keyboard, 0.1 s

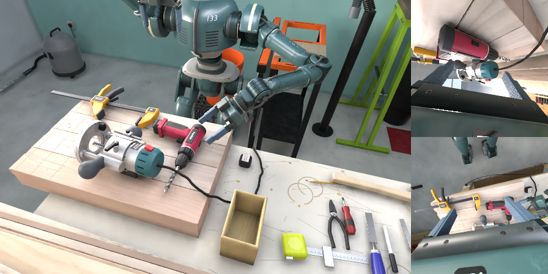R -148 376 919, 0 100 0, 95 0 -30, 110. L -2 611 655, -78 56 -26, 21 -15 -96, 110. Camera 803, 0 70 71, 100 1 0

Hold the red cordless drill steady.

L> a13 f3 w7 i1 e4 l2
